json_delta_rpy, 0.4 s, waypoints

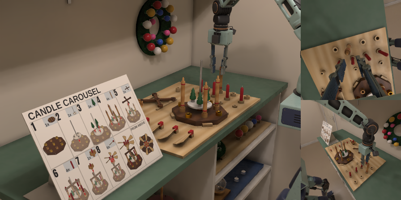R 517 -227 139, 1 1 -100, -100 1 -1, 37. Base. Camera -272 1395 649, 55 -76 -35, -81 -59 0

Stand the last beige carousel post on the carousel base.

{"arm": {"position": {"x": -0.8, "y": -35.6, "z": -3.2}, "rotation": {"roll": 0.1, "pitch": 0.1, "yaw": 0.0}, "grip": 0.00}, "base": {"forward": -0.1, "left": 0.0, "turn_left": 0.0}}
